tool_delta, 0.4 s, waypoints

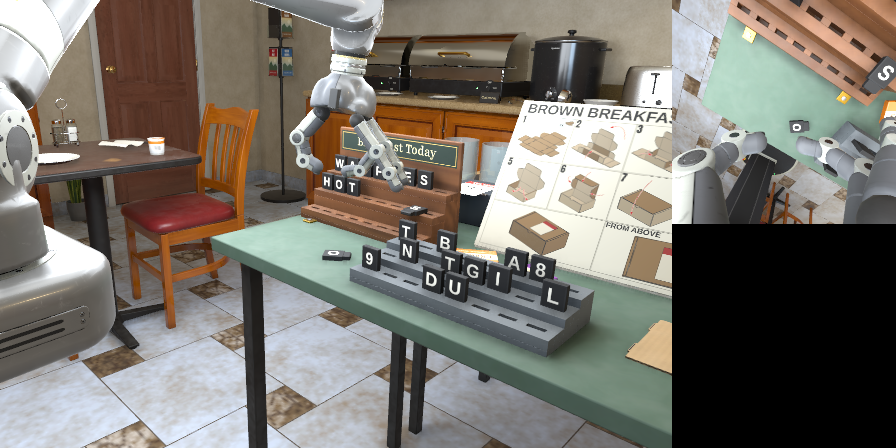R -3 199 959, -13 99 0, 95 12 -29, 34, tips 0 -33 159, 30 122 159, 0 24 157, -30 122 160. Base. Camera 340, 0 29 96, 100 -1 0

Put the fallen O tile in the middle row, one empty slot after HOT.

R481506512494493445509t500498498i500503497m500508503r500503498
